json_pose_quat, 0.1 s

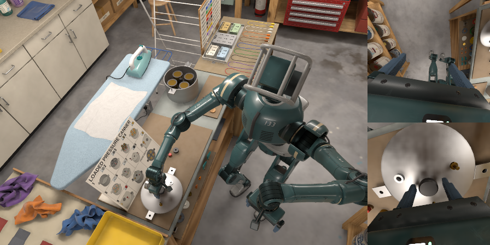R 604 -208 47, 1 -1 -100, 90 44 0, 66. L 440 288 422, -1 0 -100, 0 -100 0, 110. Base. Camera 773 409 1409, -33 -51 -79, -76 65 -11
{"right": {"position": [0.604, -0.208, 0.047], "rotation": [0.006, 0.528, 0.849, -0.001], "gripper": 0.066}, "left": {"position": [0.440, 0.288, 0.422], "rotation": [0.002, 1.000, 0.000, -0.003], "gripper": 0.110}, "base": [0.000, 0.000, 0.000]}

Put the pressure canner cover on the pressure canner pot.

{"right": {"position": [0.604, -0.209, 0.047], "gripper": 0.035}}
